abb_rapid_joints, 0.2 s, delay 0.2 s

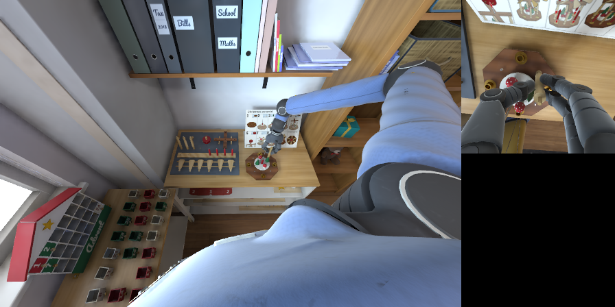R joints 83 66 -120 99 -55 -8 -129, 625 -552 121, 0 0 -100, -34 -94 0, 6, tips 0 -17 176, 15 12 178, -15 11 177. Torso joints 933. Base. Head -23 53. Camera 124 -39 980, 55 -23 -80, -39 -92 0
MoveAbsJ [83.4,65.7,-119.7,98.6,-55.0,-8.1,-128.8], vmax, fine, tool0;
g_MoveTo 5.6;
Set_thumb [0.0,-16.6,175.8];
Set_index [15.2,12.4,177.8];
Set_middle [-15.2,10.5,177.3];
Set_torso [933.4];
Set_base [0.0,0.0,0.0];
Set_head [-23.1,53.1];

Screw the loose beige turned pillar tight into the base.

MoveAbsJ [79.6,66.3,-114.2,98.1,-56.9,-9.5,-85.3], vmax, fine, tool0;
g_MoveTo 0.0;
Set_thumb [0.0,0.2,168.0];
Set_index [15.2,-1.4,172.0];
Set_middle [-15.2,-2.3,171.8];
Set_torso [934.3];
Set_base [0.0,0.1,0.0];
Set_head [-23.0,53.0];
